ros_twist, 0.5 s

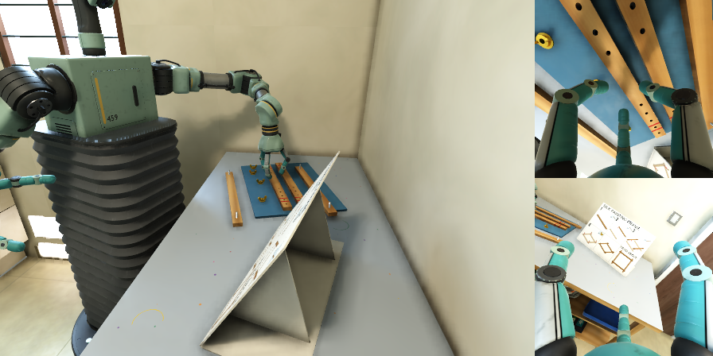R 295 -396 243, 86 50 -7, 50 -86 -4, 142, tips 0 -82 147, 71 41 147, -71 41 147. L 455 324 63, 8 2 -100, 80 59 7, 51, tips 0 33 146, 29 -17 146, -29 -17 146. Base. Camera 893 -623 500, -40 82 -41, 90 44 1

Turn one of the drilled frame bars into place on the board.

right_twist: {linear: {x: -0.001, y: 0.000, z: 0.000}, angular: {x: 0.00, y: 0.00, z: 0.00}}
right_gripper: {position: 0.142}
right_thumb: {thumb_x: 0.000, thumb_y: 0.000, thumb_z: 0.000}
right_index: {index_x: 0.000, index_y: 0.000, index_z: 0.000}
right_middle: {middle_x: 0.000, middle_y: 0.000, middle_z: 0.000}
left_twist: {linear: {x: 0.001, y: -0.001, z: -0.058}, angular: {x: 0.00, y: 0.03, z: 0.00}}
left_gripper: {position: 0.050}
left_thumb: {thumb_x: 0.000, thumb_y: 0.000, thumb_z: 0.000}
left_index: {index_x: 0.000, index_y: 0.000, index_z: 0.000}
left_middle: {middle_x: 0.000, middle_y: 0.000, middle_z: 0.000}
cmd_vel: {linear: {x: 0.000, y: 0.000}, angular: {z: 0.000}}
